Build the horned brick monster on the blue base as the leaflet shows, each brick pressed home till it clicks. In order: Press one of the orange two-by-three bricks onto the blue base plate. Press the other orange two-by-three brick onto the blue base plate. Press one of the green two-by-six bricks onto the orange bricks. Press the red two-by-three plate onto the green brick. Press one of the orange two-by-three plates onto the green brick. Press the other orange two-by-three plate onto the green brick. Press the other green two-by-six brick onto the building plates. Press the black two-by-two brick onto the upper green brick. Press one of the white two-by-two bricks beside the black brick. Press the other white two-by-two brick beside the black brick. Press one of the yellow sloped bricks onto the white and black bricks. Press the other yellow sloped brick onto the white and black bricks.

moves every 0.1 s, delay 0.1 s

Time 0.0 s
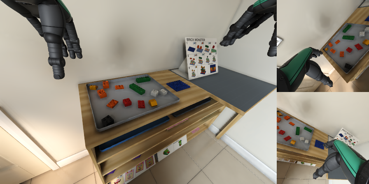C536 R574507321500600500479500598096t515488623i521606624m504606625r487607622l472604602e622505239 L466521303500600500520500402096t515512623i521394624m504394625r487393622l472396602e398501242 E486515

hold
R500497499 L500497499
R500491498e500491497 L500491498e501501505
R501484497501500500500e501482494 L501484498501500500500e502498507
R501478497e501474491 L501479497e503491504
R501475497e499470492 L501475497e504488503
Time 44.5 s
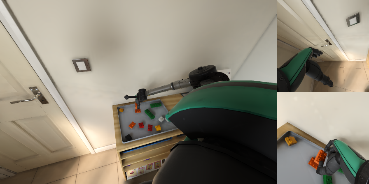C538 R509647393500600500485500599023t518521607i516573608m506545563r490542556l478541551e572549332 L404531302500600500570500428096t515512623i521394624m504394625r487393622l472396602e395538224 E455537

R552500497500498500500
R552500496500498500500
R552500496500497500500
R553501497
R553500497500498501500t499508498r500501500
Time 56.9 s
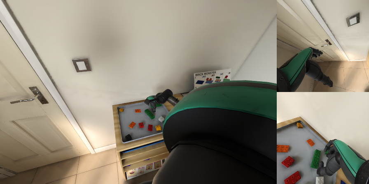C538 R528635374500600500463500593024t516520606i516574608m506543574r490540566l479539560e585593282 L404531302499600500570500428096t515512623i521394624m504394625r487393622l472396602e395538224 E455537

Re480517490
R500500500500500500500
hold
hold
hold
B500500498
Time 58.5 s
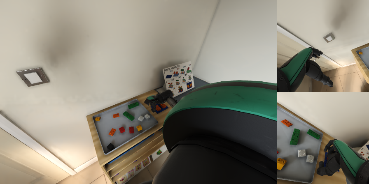C538 R527635374500600500463500593024t516520606i516574608m506543574r490540566l479539560e581597279 L404531302500600500570500428096t515512623i521394624m504394625r487393622l472396602e395538227 E455537

B506498460
B504499476
hold
hold
hold
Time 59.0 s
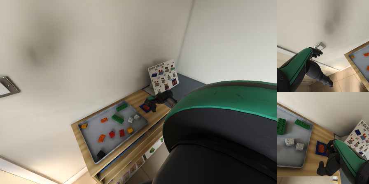C538 R527635374500600500463500593024t516520606i516574608m506543574r490540566l479539560e580597280 L404531302499600500570500428096t515512623i521394624m504394625r487393622l472396602e395538224 E455537

hold
hold
hold
hold
hold
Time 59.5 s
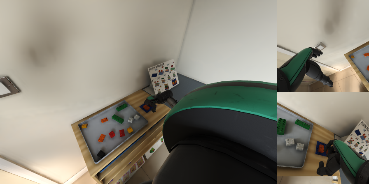C538 R527635374500600500463500593024t516520606i516574608m506543574r490540566l479539560e580597280 L404531302499600500570500428096t515512623i521394624m504394625r487393622l472396602e395538224 E455537

hold
hold
R491502504500499500500t501503500i501496500
R480504508500498500500t501504500i501495500
R467506514500496500500i501495500
R457508518500494500500t500503500i500495500
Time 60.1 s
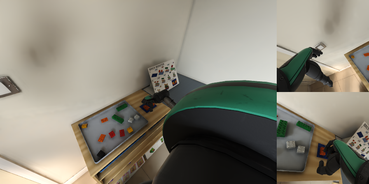C538 R519637377500600500460500592018t517523606i517569608m506543574r490540566l479539560e576598286 L404531302499600500570500428096t515512623i521394624m504394625r487393622l472396602e395538224 E455537

R453509520501492500500t500503500
R453509520501492500500
R452509520501492500500t500503500
R452509520501492501500t500500499i500498499
R452509520500493501500t501500500i500500499
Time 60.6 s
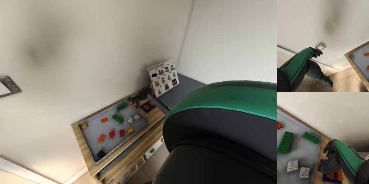C538 R494642388501600500447501585012t517527606i517566608m506543574r490540566l479539560e559599303 L404531302499600500570500428096t515512623i521394624m504394625r487393622l472396602e395538224 E455537

R452509520500493501500i500498499
R452511520501492501500t500503500i500496499m500500498r500500498l500501498
R455513518501493501500t500501500i500499500m500500501r499500500l500501500
R469514513501495500500i500502501m500500501
R484515506501497500500r500500501l500500501
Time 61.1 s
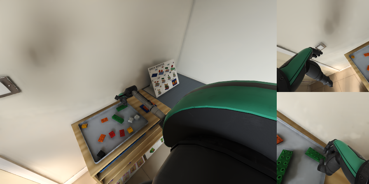C538 R471649398501600499436501577011t517528606i518565607m506543574r490540566l479539559e538594314 L404531302499600500570500428096t515512623i521394624m504394625r487393622l472396602e395538224 E455537

R494511501501498501500
R499506500
hold
hold
hold
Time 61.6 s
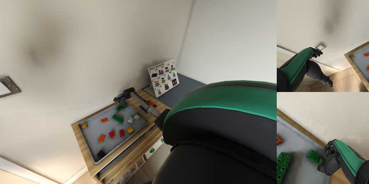C538 R470653399500600500435500576012t518528606i518566608m506543574r490540566l479539560e536594315 L404531302499600500570500428096t515512623i521394624m504394625r487393622l472396602e395538224 E455537

R501490498
R502483496
R503494496
R503509497500501500500
R502512498
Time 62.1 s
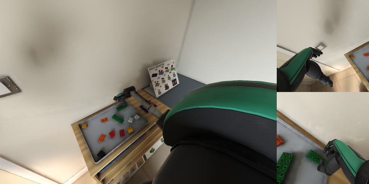C538 R470651398500600500436500576012t518528606i518566608m506543574r490540566l479539560e538595314 L404531302499600500570500428096t515512623i521394624m504394625r487393622l472396602e395538224 E455537

R501507499
R500502500
hold
hold
hold
R500504502
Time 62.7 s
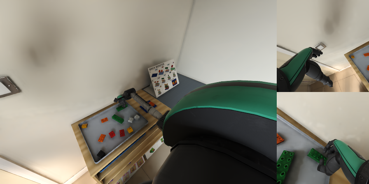C538 R471653397500600500436500577012t518528606i518566608m506543574r490540566l479539560e538595313 L404531302499600500570500428096t515512623i521394624m504394625r487393622l472396602e395538224 E455537

R500509504500499500500
R499511503
R499511501
R500509499
R500506499
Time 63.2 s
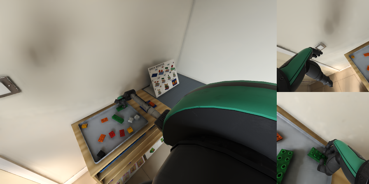C538 R471658398500600500435500576012t518528606i518566608m506543574r490540566l479539560e536595314 L404531302499600500570500428096t515512623i521394624m504394625r487393622l472396602e395538224 E455537

hold
R500501500
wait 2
Rt500502500i500498500
Rt500505500i500496500
hold
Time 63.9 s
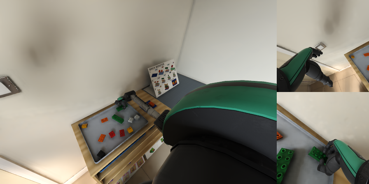C538 R471659398500600500435500576009t518530606i518564607m506543574r490540566l479539560e535595314 L404531302499600500570500428096t515512623i521394624m504394625r487393622l472396602e395538224 E455537

Rt500502501i500496501
Rt500500499i500499499
Rt501503498i501496498m500500498r500500498l500500498
Rt500506497i501494497m500500497r500500497
Rm500500497r500500497l501500497
Rt500508497i501493497m500500497r500500497
